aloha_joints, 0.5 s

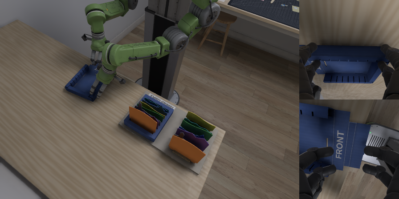R joints -9 -59 68 98 135 129 -55, 318 -155 870, 9 2 -100, -95 -31 -9, 48, tips 18 -32 131, 18 32 131, -18 32 130, -18 -32 130. L joints -25 -23 64 63 160 113 -1, 436 -49 861, 6 -36 -93, 99 15 0, 116, tips 18 66 147, 18 -66 147, -18 -65 146, -18 67 146. Torso joints 722. Base. Camera 811 417 1574, -50 -26 -82, -54 84 6
[-0.428, -0.395, 1.125, 1.099, 2.798, 1.979, -0.023, 0.92, 0.018, 0.066, 0.147, 0.018, -0.066, 0.147, -0.018, -0.065, 0.146, -0.018, 0.067, 0.146, -0.165, -1.024, 1.185, 1.719, 2.348, 2.243, -0.954, 0.38, 0.018, -0.032, 0.131, 0.018, 0.032, 0.131, -0.018, 0.032, 0.130, -0.018, -0.032, 0.130, 0.722, 0.000, 0.000, 0.000]

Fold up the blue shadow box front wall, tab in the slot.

[-0.437, -0.392, 1.118, 1.073, 2.790, 1.961, -0.023, 0.92, 0.019, 0.066, 0.147, 0.018, -0.066, 0.147, -0.018, -0.053, 0.150, -0.018, 0.054, 0.150, -0.168, -1.072, 1.153, 1.791, 2.344, 2.237, -0.940, 0.38, 0.018, -0.032, 0.131, 0.018, 0.032, 0.131, -0.018, 0.033, 0.130, -0.018, -0.032, 0.131, 0.721, 0.000, 0.000, 0.000]
